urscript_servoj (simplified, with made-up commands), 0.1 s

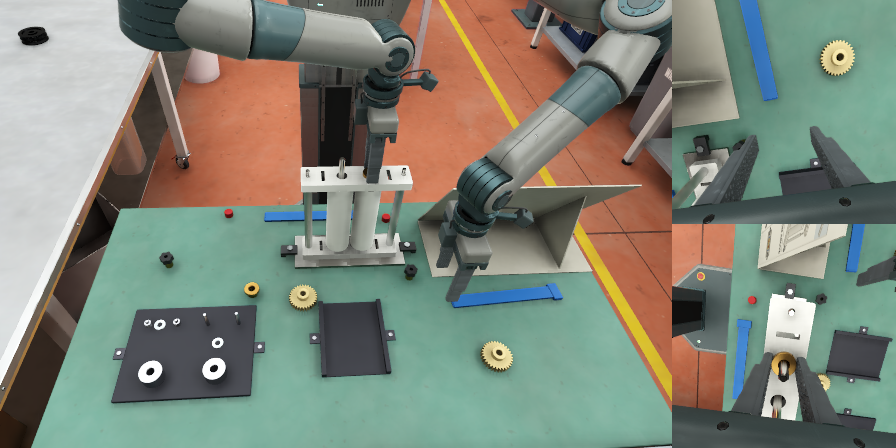R joints 93 12 -105 117 -94 76 16, 446 28 1026, 0 0 -100, 100 0 0, 32. L joints 90 27 -124 90 -90 56 -27, 625 178 888, 0 0 -100, 100 0 0, 72. Torso joints 843. Base. Camera 1111 -111 1602, -67 7 -74, 7 100 4
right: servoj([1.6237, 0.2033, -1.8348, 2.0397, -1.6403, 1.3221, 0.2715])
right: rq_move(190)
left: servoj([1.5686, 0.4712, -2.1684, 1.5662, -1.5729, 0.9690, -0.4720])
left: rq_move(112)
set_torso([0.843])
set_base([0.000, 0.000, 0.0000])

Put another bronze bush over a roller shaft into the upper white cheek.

right: servoj([1.6222, 0.2011, -1.8356, 2.0366, -1.6403, 1.3218, 0.2705])
right: rq_move(162)
left: servoj([1.5678, 0.4709, -2.1685, 1.5651, -1.5728, 0.9687, -0.4726])
set_base([0.000, 0.000, -0.0004])
